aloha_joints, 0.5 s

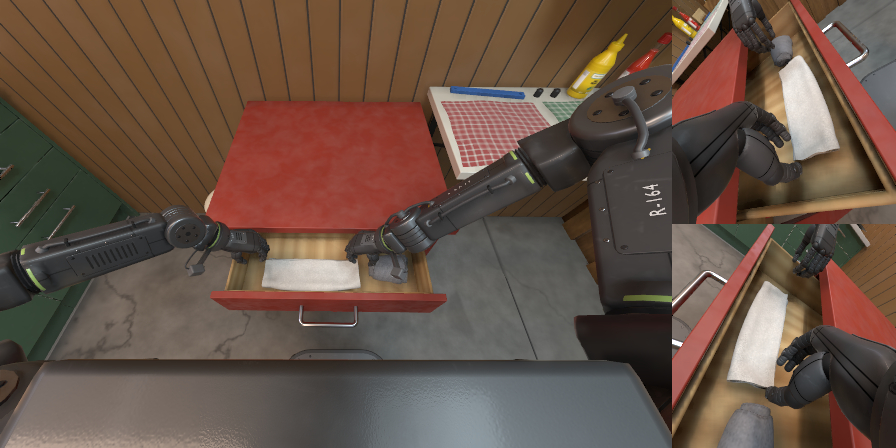R joints 101 26 -147 118 19 -17 72, 380 -67 766, -2 -8 -100, 33 94 -8, 29, tips 13 18 105, 18 60 105, 3 61 105, -10 61 102, -23 62 92. L joints 48 69 -80 116 81 -41 -33, 384 218 766, -2 9 -100, -30 95 9, 29, tips 12 -18 104, 18 -60 105, 3 -60 105, -11 -61 102, -23 -62 92. Torso joints 689. Base. Head 0 57. Camera 123 1 1346, 54 0 -84, 0 -100 0
[0.844, 1.209, -1.403, 2.016, 1.411, -0.724, -0.581, 0.36, 0.012, -0.018, 0.104, 0.018, -0.060, 0.105, 0.003, -0.060, 0.105, -0.011, -0.061, 0.102, -0.023, -0.062, 0.092, 1.765, 0.458, -2.560, 2.062, 0.326, -0.293, 1.254, 0.36, 0.013, 0.018, 0.105, 0.018, 0.060, 0.105, 0.003, 0.061, 0.105, -0.010, 0.061, 0.102, -0.023, 0.062, 0.092, 0.689, 0.000, 0.000, 0.000, 0.002, 0.999]

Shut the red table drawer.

[0.886, 1.266, -1.361, 2.083, 1.501, -0.765, -0.602, 0.36, 0.012, -0.018, 0.104, 0.018, -0.060, 0.105, 0.003, -0.060, 0.105, -0.011, -0.061, 0.102, -0.023, -0.061, 0.092, 1.870, 0.498, -2.560, 2.141, 0.408, -0.268, 1.207, 0.35, 0.013, 0.018, 0.105, 0.018, 0.060, 0.105, 0.003, 0.061, 0.106, -0.011, 0.060, 0.102, -0.023, 0.062, 0.092, 0.689, 0.000, 0.000, 0.000, 0.003, 1.000]
